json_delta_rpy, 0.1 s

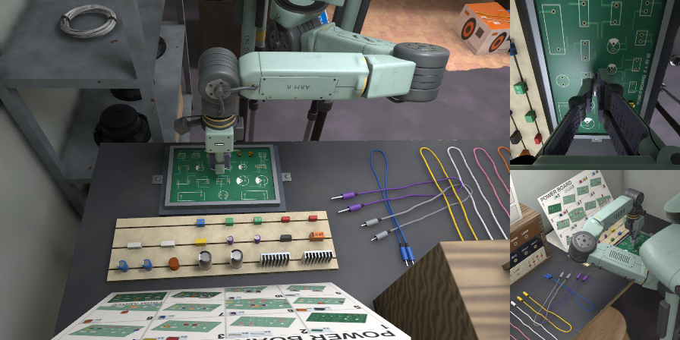R 593 -109 61, 1 -1 -100, -97 -25 -1, 5. Base. Camera 1051 11 694, -59 -5 -81, -18 98 6

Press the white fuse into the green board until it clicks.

{"arm": {"position": {"x": -18.6, "y": 10.7, "z": 0.0}, "grip": 0.00}}
